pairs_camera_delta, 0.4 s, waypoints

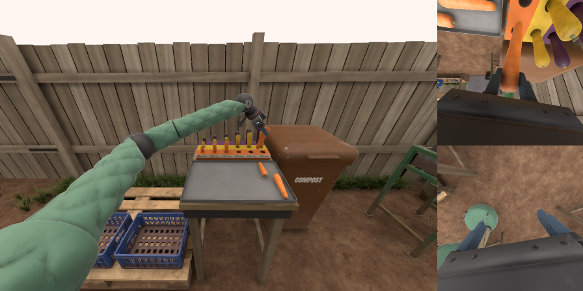R 666 116 217, 0 89 46, 98 10 -19, 110. L 254 -80 796, 64 60 48, 0 -63 78, 34. Base. Head 12 27. Camera 500, 0 -89 -46

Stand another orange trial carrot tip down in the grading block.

R: position x=+0 y=+0 z=+0 | L: position x=+13 y=-16 z=+25 rotation rx=-9.2 ry=-5.9 rz=-16.6 grip=-5 | base forward=+0 left=+0 turn_left=+0.0
